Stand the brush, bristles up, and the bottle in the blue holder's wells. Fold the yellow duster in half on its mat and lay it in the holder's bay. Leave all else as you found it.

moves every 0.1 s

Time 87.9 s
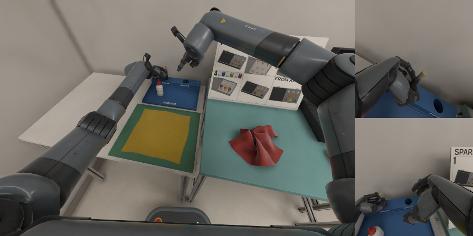C549 R515582401459585534564501577066t517506624i527588625m506588625r487541567e587541308 L491611431588545516528477407004t518470608i525442608m506456568r487459560e444584310 E502550

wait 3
Lt500499500i500501500
Lt500501500i500499500
hold
Lt500502500i500498500
Lt500503500i500498500
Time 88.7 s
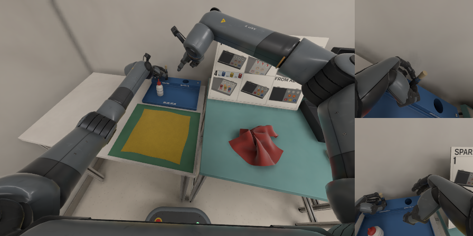C549 R515582401459585534564501577066t517506624i527588625m506588625r487541567e587541308 L491611430588545516528477407007t517472608i525440609m506456568r487459560e444584310 E502550

Lt500504500i500496500
Lt500508500i501489500m500500503r500501503
Lt500505500m500500505r500501504
Lm500500505r500501504
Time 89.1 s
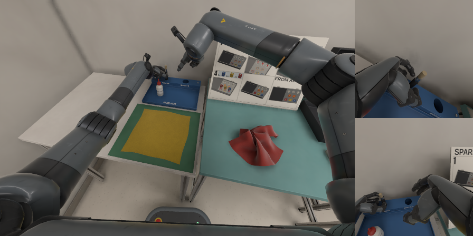C549 R515582401459585534564501577066t517506624i527588625m506588625r487541567e587541308 L491611430588545516528477407019t517479608i526430609m506456572r487460564e444584310 E502550

Lr500500503
L499499499m500500502r500500502
L498498499
L493497499r500500501
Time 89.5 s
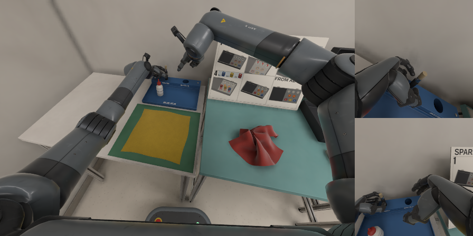C549 R515582401459585534564501577066t517506624i527588625m506588625r487541567e587541308 L490611430588545516528477407020t517479608i526429609m506456575r487460566e444584310 E502550

L488494498
L481489496500501501500
L473484493501503504500
L467478489503505509500
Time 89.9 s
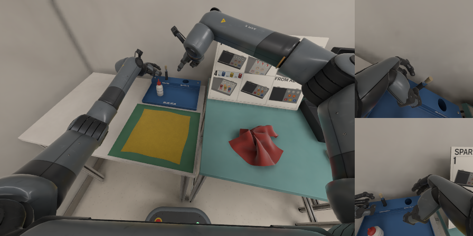C549 R515582401459585534564501577066t517506624i527588625m506588625r487541567e587541308 L480605428586549514527480406020t517479608i526429609m506456575r487460567e438585308 E502550

R499500499 L462474486505508514500
R496503498501500501500 L462473482506511518500
R492507498502499502500 L464472478506512520500
R488512497503498503500 L466474473506514522500
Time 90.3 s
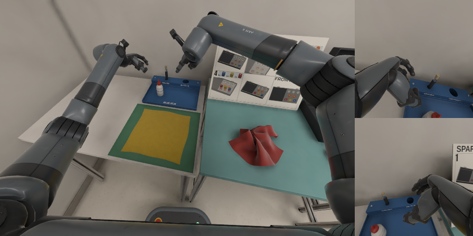C549 R512584401457583535563500578066t517506624i527588625m506588625r487541567e587542309 L463594419571570507515495401020t517479608i526429609m506456575r487460567e424583305 E502550

R483516495503498504500 L470477468506516523500
R480519493504498505500 L473479464506516523500
R479520493504498505500 L475480462505516523500
R479520494504498505500 L476482461504517522500e469488483
